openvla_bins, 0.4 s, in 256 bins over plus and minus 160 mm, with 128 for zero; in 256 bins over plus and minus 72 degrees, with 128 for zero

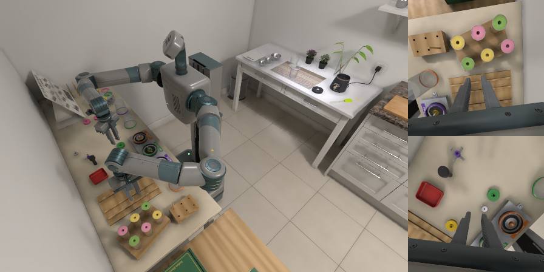R -513 25 1227, 1 69 73, 37 -68 64, 27. L -311 264 949, -1 69 73, -78 45 -44, 27. Base. Camera 1048, 0 -69 -72

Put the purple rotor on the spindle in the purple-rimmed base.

35 141 129 128 117 116 54 128 128 128 128 128 128 53 128 128 128
